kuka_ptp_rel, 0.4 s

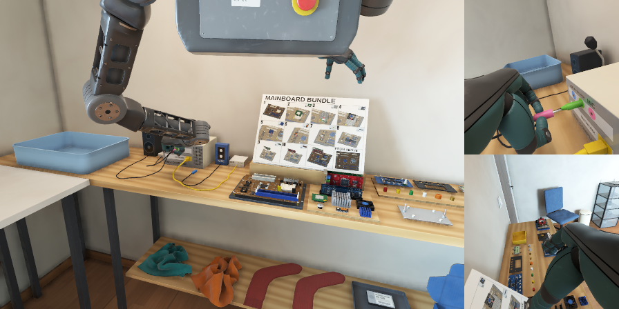R joints -46 143 34 140 -81 101 51, 322 -336 1234, 39 -46 -80, -72 -69 5, 96, tips 15 -12 123, 21 106 124, 4 106 125, -13 107 122. L joints 20 31 -63 86 -28 -91 138, 512 274 905, 51 19 -84, -28 -89 -37, 0, tips 18 -35 106, 19 -55 108, 6 -44 63, -10 -42 57. Torso joints 559. Camera -634 98 1257, 95 -6 -30, -6 -100 2

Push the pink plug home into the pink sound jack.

R: PTP_REL {A1 0.04, A2 -0.03, A3 -0.04, A4 -0.01, A5 -0.03, A6 0.02, A7 -0.05}
L: PTP_REL {A1 0.30, A2 -1.78, A3 -0.65, A4 -1.75, A5 -1.81, A6 -1.53, A7 0.22}
L: GRIP(0.0)
L: SET_ring({ring_x 0.0, ring_y -1.5, ring_z -0.7})
